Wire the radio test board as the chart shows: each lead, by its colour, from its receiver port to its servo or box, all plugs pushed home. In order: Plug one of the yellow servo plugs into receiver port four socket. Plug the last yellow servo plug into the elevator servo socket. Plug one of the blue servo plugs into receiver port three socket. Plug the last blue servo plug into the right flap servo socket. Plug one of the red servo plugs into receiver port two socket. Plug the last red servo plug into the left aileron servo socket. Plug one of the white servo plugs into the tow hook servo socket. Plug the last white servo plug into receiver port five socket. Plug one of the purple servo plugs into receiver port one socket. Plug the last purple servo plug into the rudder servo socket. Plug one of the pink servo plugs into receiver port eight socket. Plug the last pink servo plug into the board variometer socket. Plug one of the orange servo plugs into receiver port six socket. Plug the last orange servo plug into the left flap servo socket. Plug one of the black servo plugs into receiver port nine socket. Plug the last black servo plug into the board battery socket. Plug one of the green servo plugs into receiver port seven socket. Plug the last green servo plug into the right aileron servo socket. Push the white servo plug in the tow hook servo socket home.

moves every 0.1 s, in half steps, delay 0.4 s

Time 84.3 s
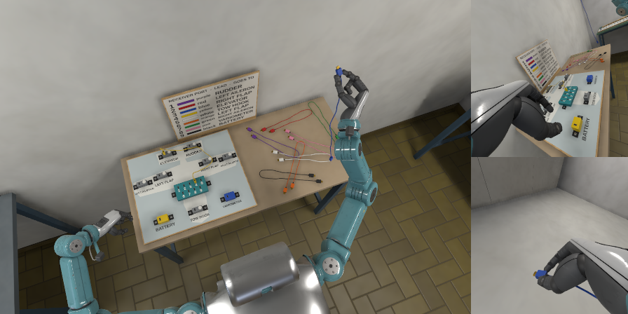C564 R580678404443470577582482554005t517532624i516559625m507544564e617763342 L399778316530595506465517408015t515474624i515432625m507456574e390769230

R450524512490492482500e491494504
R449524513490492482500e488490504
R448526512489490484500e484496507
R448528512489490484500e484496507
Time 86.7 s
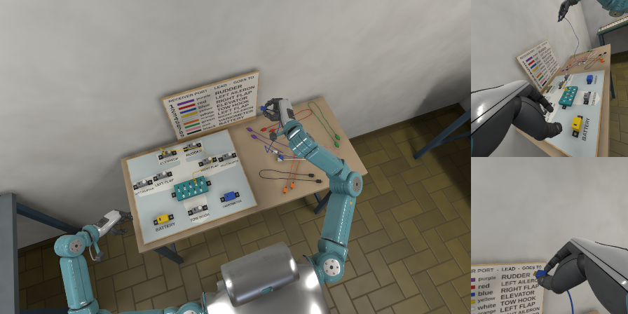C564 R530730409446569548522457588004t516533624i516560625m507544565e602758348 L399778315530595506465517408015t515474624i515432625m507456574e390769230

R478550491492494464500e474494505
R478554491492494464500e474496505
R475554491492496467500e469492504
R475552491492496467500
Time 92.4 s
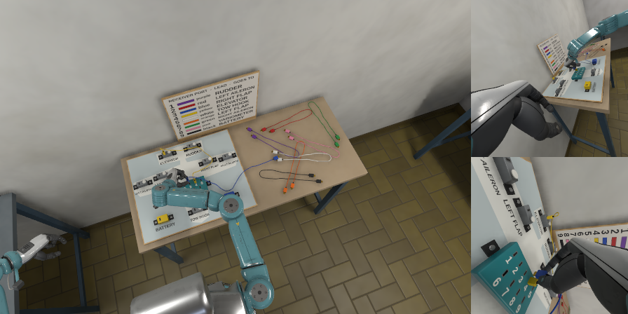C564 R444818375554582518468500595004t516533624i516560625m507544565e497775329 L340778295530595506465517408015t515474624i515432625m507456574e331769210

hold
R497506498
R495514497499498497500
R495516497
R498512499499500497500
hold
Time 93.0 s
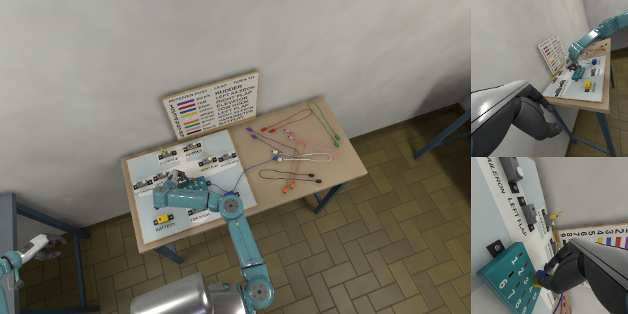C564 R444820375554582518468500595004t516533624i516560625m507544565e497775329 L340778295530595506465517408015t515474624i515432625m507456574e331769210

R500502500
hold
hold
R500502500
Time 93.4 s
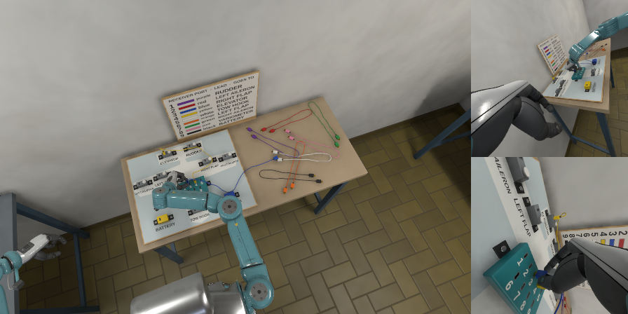C564 R443822375556581518467501595004t516533624i516560625m507544565e496777328 L340778295530595506465517408015t515474624i515432625m507456574e331769210

R500504500t501507498i501493498
Rt501508498i501492498m500500499
Rt501510497i501491497
Rt502511497i502490497m500501498
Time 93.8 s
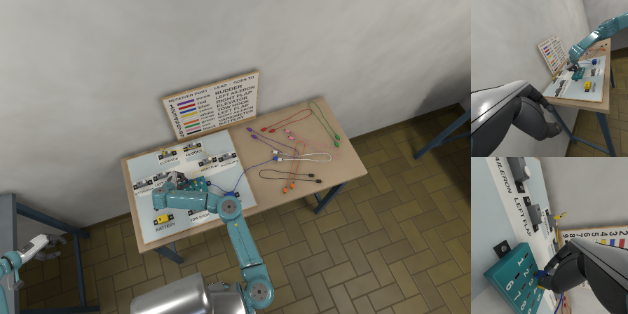C564 R443822375556581518467501595004t516533624i516560625m507544565e496777328 L340778295530595506465517408015t515474624i515432625m507456574e331769210

Rt502512496i502489496
hold
hold
hold
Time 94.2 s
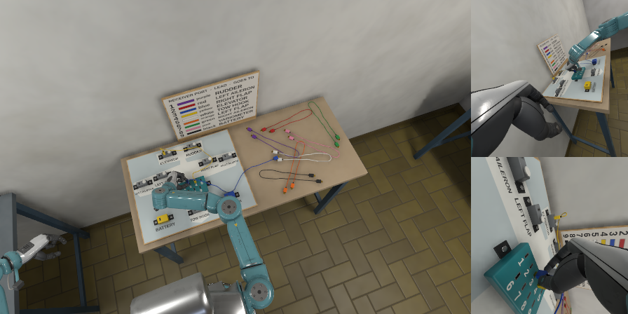C564 R443822374556581518467501595004t516533624i516559625m507545564e496777328 L340778295530595506465517408015t515474624i515432625m507456574e331769210

R503498502i502488496
R508494503t502512496
R508496503t501511497i501489497m500500499
R505498503t500507498i500493498e503492502
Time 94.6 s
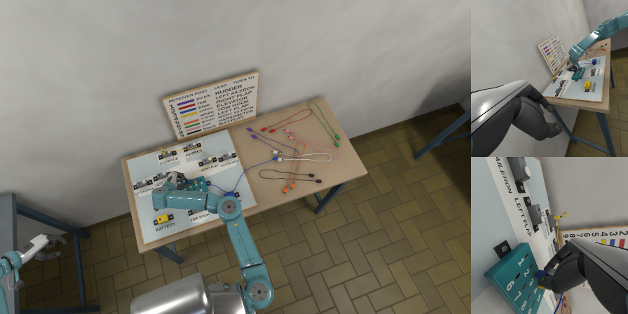C564 R443822374556581518467501595004t516534624i516559625m507545563e496777328 L340778295530595506465517408015t515474624i515432625m507456574e331769210

R503502502t500505499i501494499m500499500
R502504501500502500500m500499502
R499506502494504499500
R499506502490504496500
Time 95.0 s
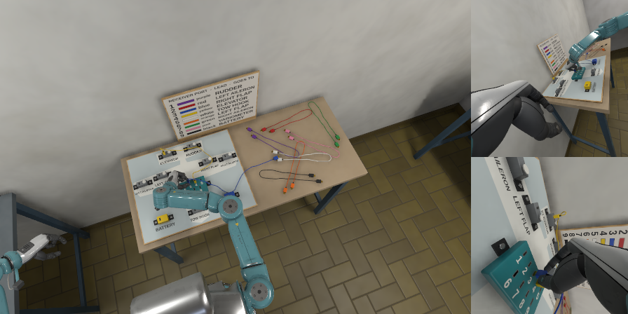C564 R444822375556581518467501595004t517534624i516560626m507545563e497776328 L340778295530595506465517408015t515474624i515432625m507456574e331769210

R500506500503504502500i501493498
R502504497519506507500t501508498i501492497
R504506498516506505500t501509498i501491497m500501499
R500506500504504500500t501511497i501490497
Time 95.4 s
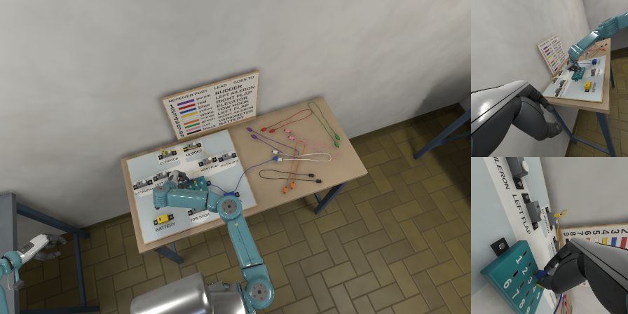C564 R444822375557581514470505595004t517533624i516560626m507544564e495776328 L340778295530595506465517408015t515474624i515432625m507456574e331769210

R499506502494500499500t502512496i502489496
R499506502488498497500t502513496i502487496m500500499
R502506501490498496500
hold
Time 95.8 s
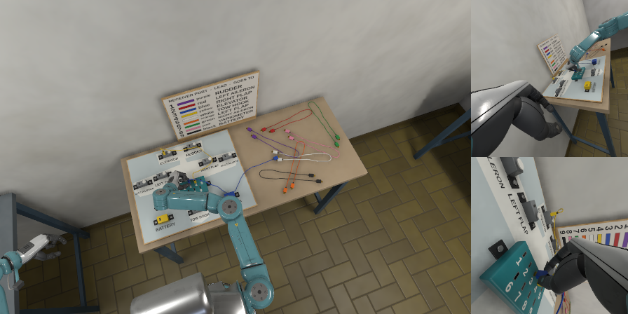C564 R444823375555581519473496596004t516533624i516559626m507545564e496777328 L340778295530595506465517408015t515474624i515432625m507456574e331769210

hold
R502506497512504503500t503514495i503484494
R501508494523510505500t502516494i503482493
R502510497511514502500
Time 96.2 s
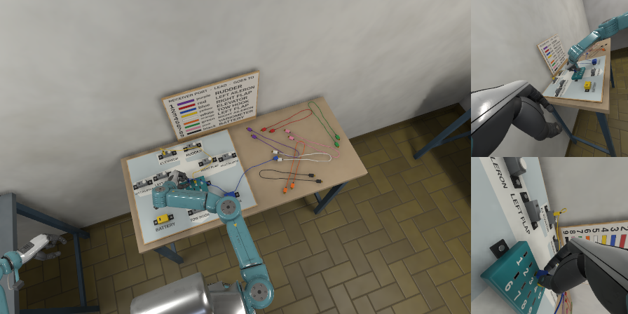C564 R444823375556581515472502596003t516534624i516560626m507545563e495777328 L340778295530595506465517408015t515474624i515432625m507456574e331769210

R500512500490514496500t503517494
R500512500486502496500
R499512497492490497500
R505512496506484501500
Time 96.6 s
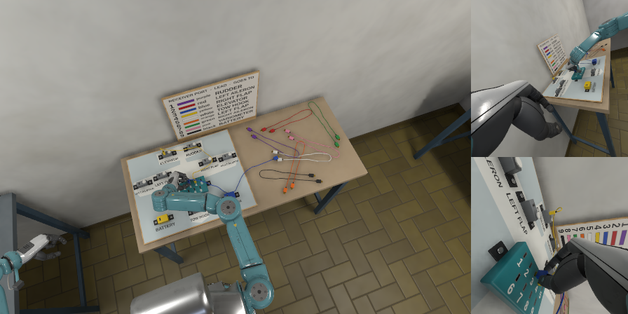C564 R444823375556581519478492597003t515534624i516559626m507545563e494778327 L340778295530595506465517408015t515474624i515432625m507456574e331769210

R506512494516482505500e538500514
R507514497514492504500
R504514500506504501500
R503514502492514497500
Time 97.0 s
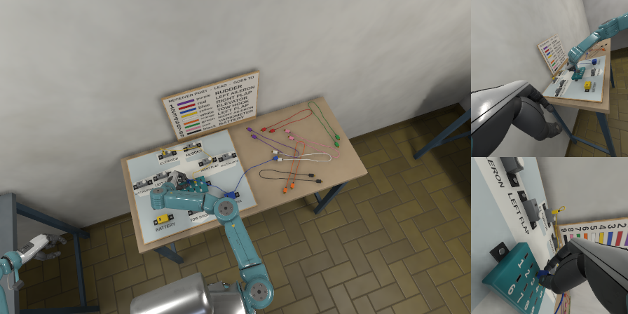C564 R444823375556580519474495596003t515535624i516560626m507545563e495778328 L340778295530595506465517408015t515474624i515432625m507456574e331769210

R502512504482520496500
R502512501489512498500
R502512497500498500500
R504510498502486501500
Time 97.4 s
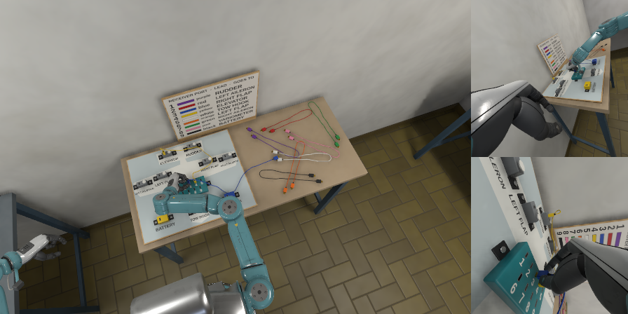C564 R444823374555580525473489596003t515535623i516560626m507545563e497777328 L340778295530595506465517408015t515474624i515432625m507456574e331769210

R503506499497482498500t505515495
R503504499495484497500
R503504499496488500500
R503504499497494501500
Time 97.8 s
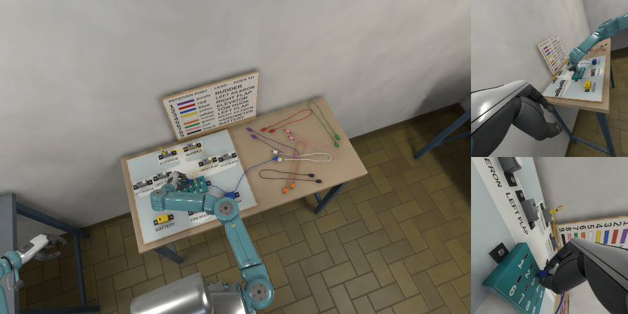C564 R444823374556580520475493597003t515535623i516560626m507545563e495777328 L340778295530595506465517408015t515474624i515432625m507456574e331769210

hold
hold
R502508501505510503500t503516495i504481493
R504510500509518508500t503517494i504480492
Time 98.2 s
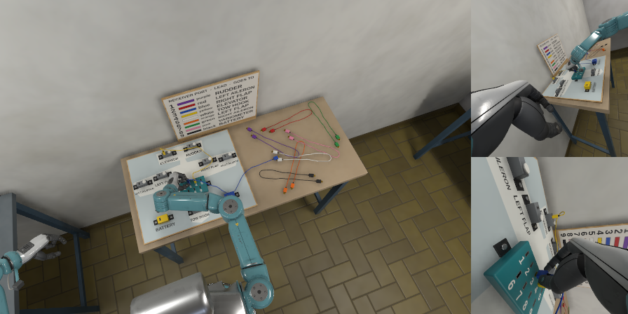C564 R444823374555581523467496594003t517534624i516560626m507545563e498777329 L340778295530595506465517408015t515474624i515432625m507456574e331769210

R503510502498522503500
R502512504483518497500
R500514500482504496500
R500516496490490496500
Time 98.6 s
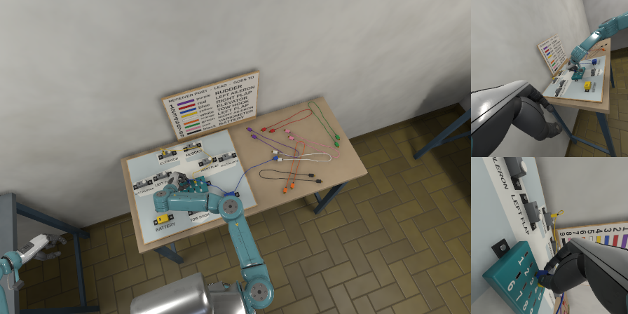C564 R444823375554581522473492596003t517535624i518560626m507545563e497777328 L340778295530595506465517408015t515474624i515432625m507456574e331769210

R504516493500484500500
R506514494508484503500
R506516494511486505500
R506516494514490504500e526502507
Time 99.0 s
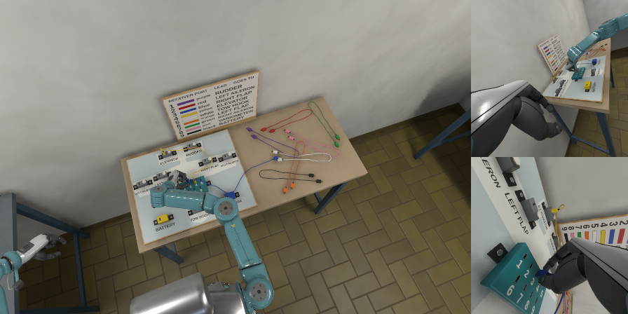C564 R444823375556582513477500597003t516535623i518560626m507545563e493777327 L340778295530595506465517408015t515474624i515432625m507456574e331769210

R507516497510498504500t505516495
R508514503503506502500
R505516503496512500500
R505516503489516495500
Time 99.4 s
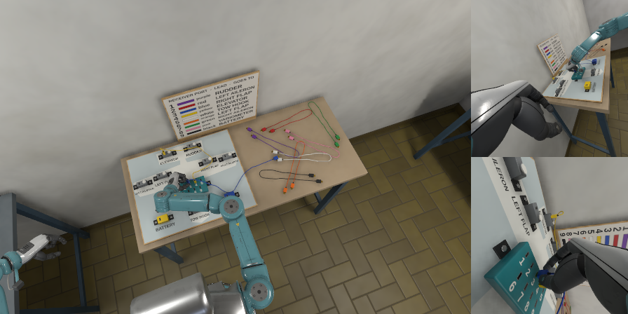C564 R444824374552581526468490594002t516535623i518560626m507545563e499778329 L340778295530595506465517408015t515474624i515432625m507456574e331769210

R502514504484516495500
R503514502484514495500
R504514500494504499500
R504514498503494502500t506518494
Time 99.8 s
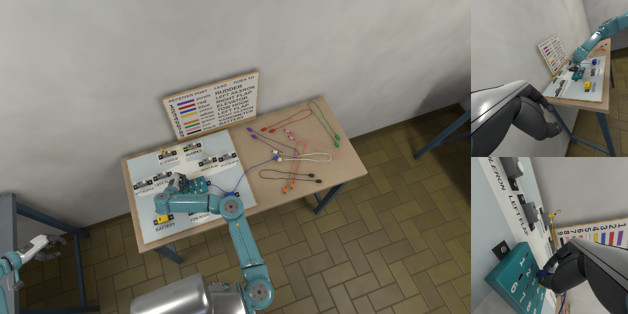C564 R444824374554582522475491596003t517534624i518559626m507545563e496778328 L340778295530595506465517408015t515474624i515432625m507456574e331769210

R504510498502484501500
R504506500497480498500
R504504500495482497500
R504504500497486498500
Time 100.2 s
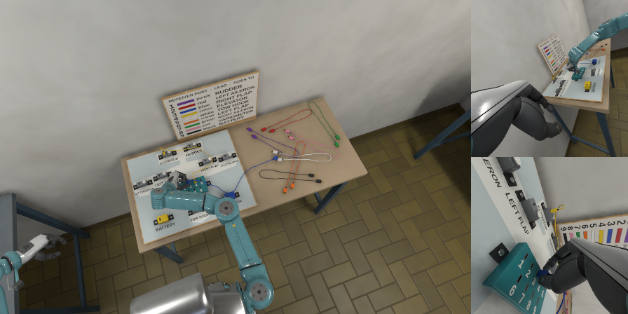C564 R444824374555582517478495597003t517534624i518559625m507545563e495778327 L340778295530595506465517408015t515474624i515432625m507456574e331769210

R502504501
hold
hold
R503502502493500512500t502509497i500490496
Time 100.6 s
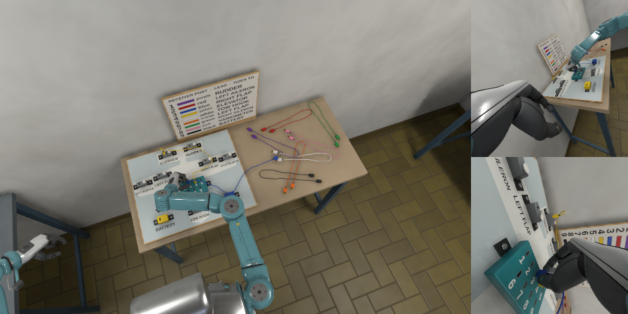C564 R444823374554582522466497594003t519534624i519559625m507545563e498777329 L340778295530595506465517408015t515474624i515432625m507456574e331769210

R507500504487500525500t500501500i500500501
R507500504487500532500t500499500i500501500
R506500501487502532500t500499500i500502500
R506500501487502532500t500498500i500502499e547506508
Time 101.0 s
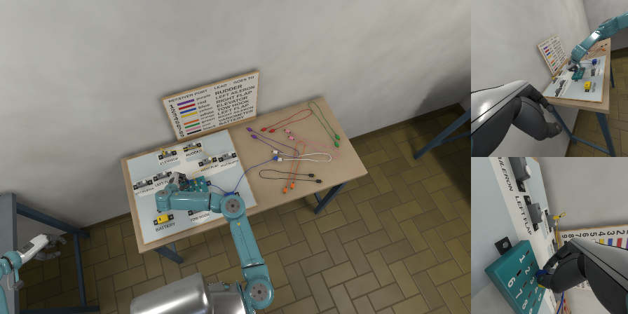C564 R444823374553582522465497594003t519534624i519559625m507545563e499777329 L340778295530595506465517408015t515474624i515432625m507456574e331769210

R505498503488502530500t500497500i500502500
R507492504488500530500t498495500i499505500m500499504
R508488503485500531500t497497500i498504500m500499506
R508484503485502531500
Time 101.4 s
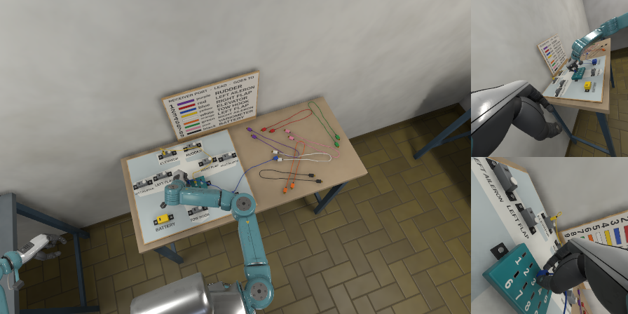C564 R445824375530595512466499594007t519531624i518561626m507545563e511779331 L340778295530595506465517408015t515474624i515432625m507456574e331769210

R507484504488502528500i498501500m499500506
R503492502494500517500t499500500m499500506
Rm500500502
Rt499500500m500500502
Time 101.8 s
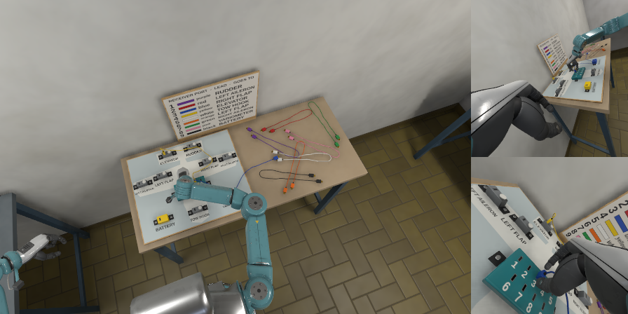C564 R446821375508600503467500594012t517528624i517566626m507544568e521781332 L340778295530595506465517408015t515474624i515432625m507456574e331769210

Rm500500502
R500500500m500500502
hold
Rt500503500i500497500
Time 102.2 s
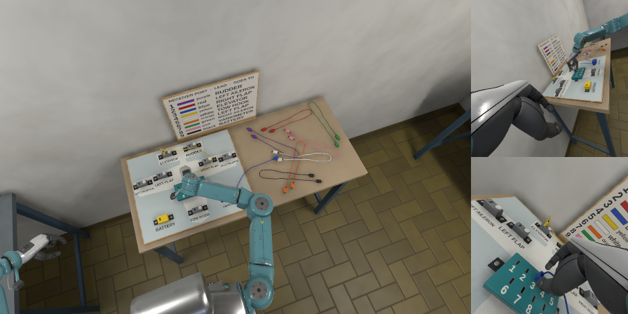C564 R446820375500600500467500594013t516527624i515566626m506544573e524782332 L340778295530595506465517408015t515474624i515432625m507456574e331769210

R498498496t500505500i500494500
R497498493t500505500
Rt499505500i500494500
R498500499t499504500i500496500
Rt500504499i501495499
Rt502514496i503485495m500500498
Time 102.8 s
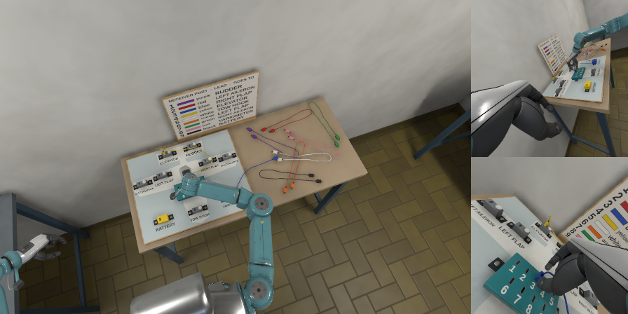C564 R445820375500600500467500594008t515530624i515563626m506544574e524782332 L340778295530595506465517408015t515474624i515432625m507456574e331769210

R500504500t501502499i501497499m499500500
R500506500t501508497i501492497m500500498
R502508501t500502499i500497499m500500497
R503510502
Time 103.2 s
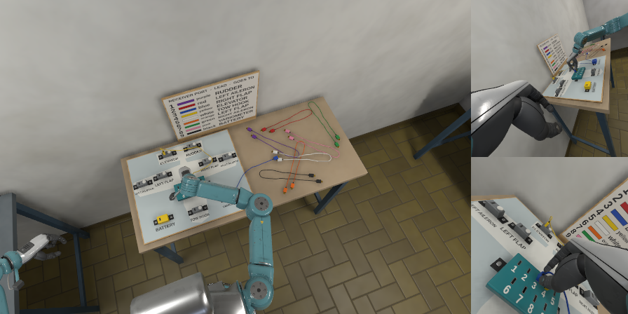C564 R445820374500600500467500594000t515536624i516557625m506544574e524782332 L340778295530595506465517408015t515474624i515432625m507456574e331769210

R505512503496500500500m500500497
R505516503t500504499i500496499m500500498
R504520500500500500500t500505499m500500498
R506524499504502500500t501506498i501495498m500500498
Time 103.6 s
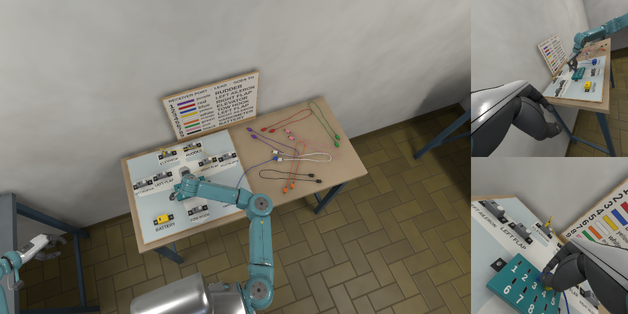C564 R445820374500600501467499594000t516538623i517553624m506544571e524782331 L340778295530595506465517408015t515474624i515432625m507456574e331769210

R504528500499502497500t501507498i501494498m500500497
R503530502492500495500t500508497i501493497m500500497
R504530500493500496500t500509497i501492497m500500497
R507530497499500497500t501510497i502491496
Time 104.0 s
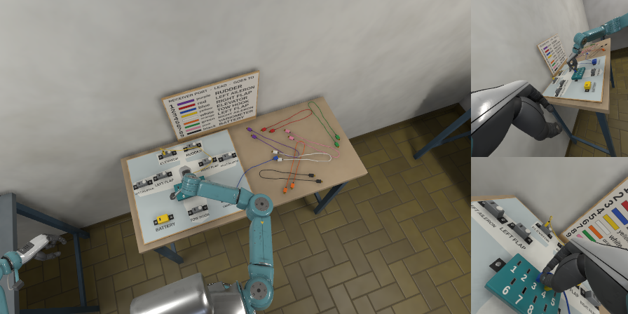C564 R445820375499600500467500594000t516538623i517553624m506544569e524782331 L340778295530595506465517408015t515474624i515432625m507456574e331769210

R506522499t501511497i502490496m500501498
R504514498i502489496
R503510499t501512496i502487495m500501498
R503506499t501511496i502488495
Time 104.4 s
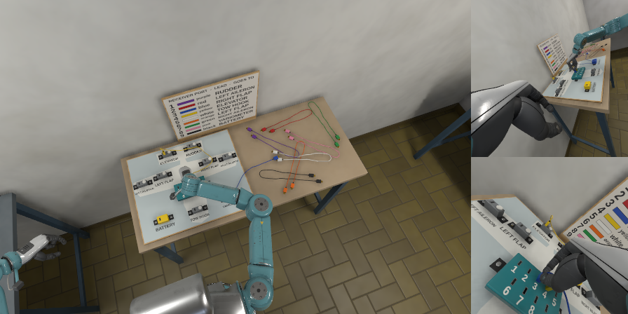C564 R445821375499600500467500595000t516539623i517553624m506544565e524783331 L340778295530595506465517408015t515474624i515432625m507456574e331769210

Rt500509497i501490496
Rt500505499i500494498
Rt500502500i500497499m500499501
Rm500499502
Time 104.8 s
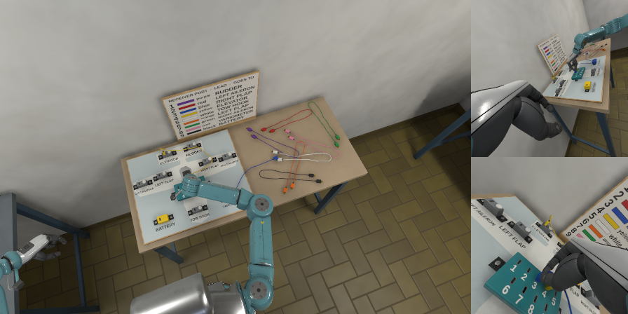C564 R446821375500600500467499595000t516540623i517553624m506545563e524783331 L340778295530595506465517408015t515474624i515432625m507456574e331769210

R500508500
Rt500501499i500497499m500500502
Rt500499500i499499500m500500502
R500512500497500498500m500500503
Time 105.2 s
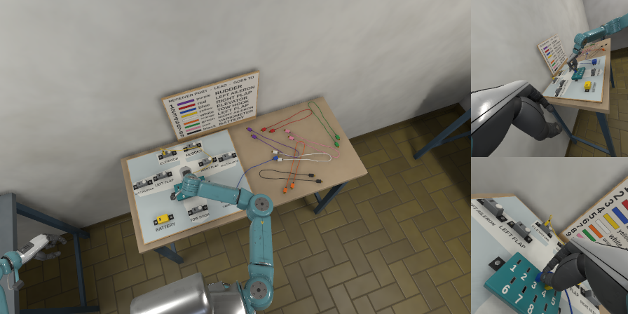C564 R446821375500600500467500595000t515540623i517554625m506545563e524783331 L340778295530595506465517408015t515474624i515432625m507456574e331769210

R501516498494500499500i500499500m500499503e497498501
R504518498500500500500
R506522494508500503500i500499500m500500502
R502528497501500498500t500499500m500500502
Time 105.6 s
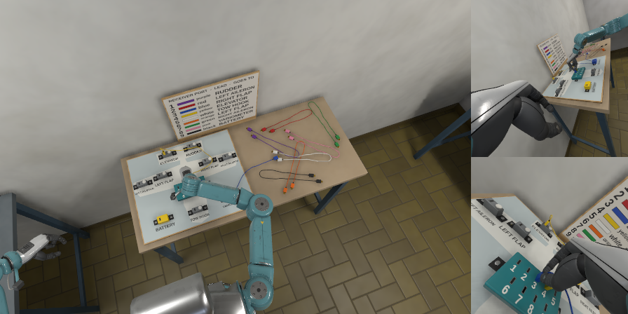C564 R446821375500600500467500595000t515538623i516554625m506544566e524783331 L340778295530595506465517408015t515474624i515432625m507456574e331769210

R502530501489500495500i500500501m500500502
R502532497493500496500i500501500m500500502
R504532493504500500500m500500502
R504532493501500498500
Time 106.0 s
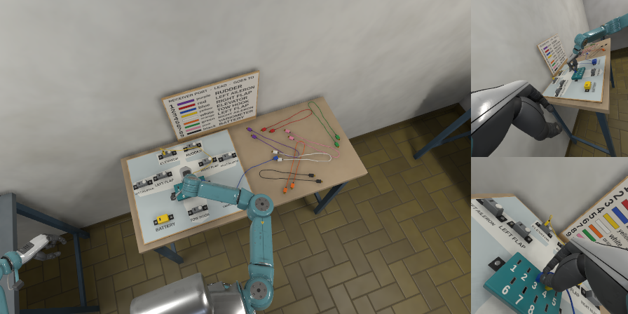C564 R446822375498600503467496594000t515538623i516554625m506544569e525783331 L340778295530595506465517408015t515474624i515432625m507456574e331769210

R503528495493500496500t500502500i500500501
R501522498t501505499i501495499m500500499
R501516498t501509498i501491497m500500497
R502510497495500497500i501492497
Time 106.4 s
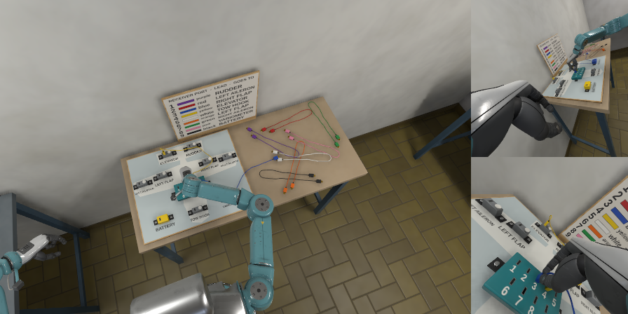C564 R446822375498600504467495594000t515537623i516554624m506544571e525783331 L340778295530595506465517408015t515474624i515432625m507456574e331769210

R502504497t501506498i501495498m500500497
Rt501504499i501496499m500500497
R501504498t500502499i500497499m500500497
Rt500501500i500498500m500500499
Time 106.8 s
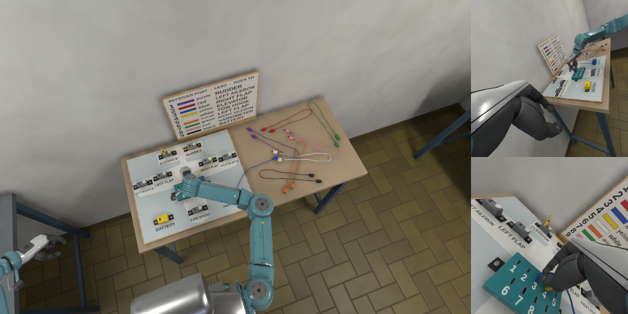C564 R445822375499600502468498595000t515538624i516553625m506544571e524783331 L340778295530595506465517408015t515474624i515432625m507456574e331769210

Rm500500501
Rt500501500i500499500m500500502 L502498504499498497500
R501502498t500498500i500502500m500500502 L518486516497490489500
R501498498t500492500i499509500m500500505 L536474532496482481500
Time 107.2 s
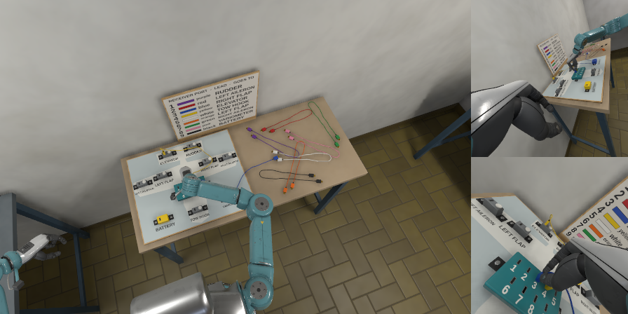C564 R445822375500600500468500595000t515538624i516554625m507544566e524782331 L340778295530595506465517408015t515474624i515432625m507456574e331769210

R503496499t500488501i499512500m500500505 L555482548495476478500
R502490501i499512500m500500505 L566500560496476476500
R500480500t500494500i499507500 L571516563496478476500
R500468500 L572520562498478477500
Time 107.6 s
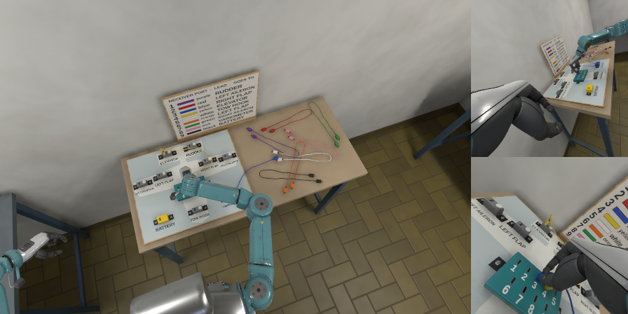C564 R446821375500600500468500595000t515536624i516557626m507544569e524782331 L344775298537593507473518405015t515474624i515432625m507456574e331769212

R504450498e501472503 L574524563498480480500
R511434497500498500500e511462502 L574526563497480482500
R532422494500492504500 L572528562496482481500
R553420491497484508500 L572528562497482482500e503502544
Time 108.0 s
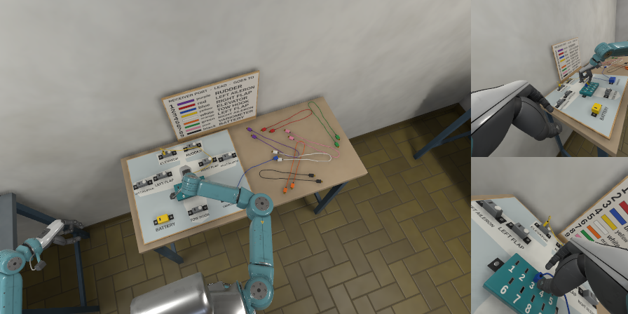C564 R446817375500600500468500595014t515526624i515568625m507544574e524780332 L360776311551586511492517402015t515474624i515432625m507456574e331770217

R571432488499478509500 L574528563497482482500e506498551
R583444484498474511500 L574528563499482483500
R592458482497474512500 L572530562498484485500
R596468482497472512500 L572530562498484485500
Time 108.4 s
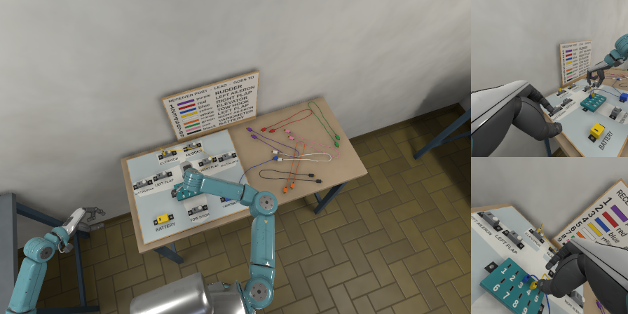C564 R452801374497600499462499592014t515526624i515568625m507544574e531773331 L376782325560578516508514401015t515474624i515432625m507456574e331771226

R599474481497472512500 L572530562496484483500
R600476483497472512500 L572530562498484485500
R600480483497474512500 L572530562498484485500
R600484483498474511500 L572530562498486485500e536516574
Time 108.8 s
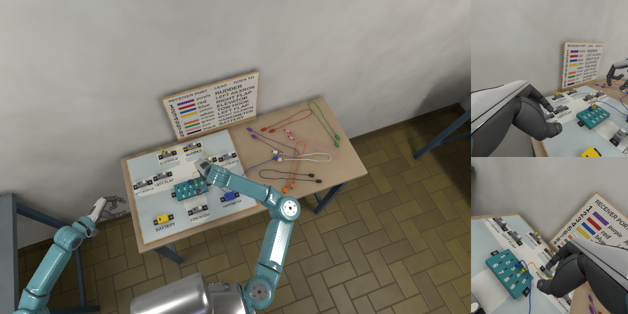C564 R471791369489599498445496583015t515526624i515568625m507544574e552773325 L392788338567571522521511403015t515474624i515432625m507456574e334772239

R600484480498474511500 L571526563499486487500
R599482481498476511500e560492441 L571526563497486489500
R599480481498478511500 L574524563499488487500
R599476481499478509500 L570522558499488490500
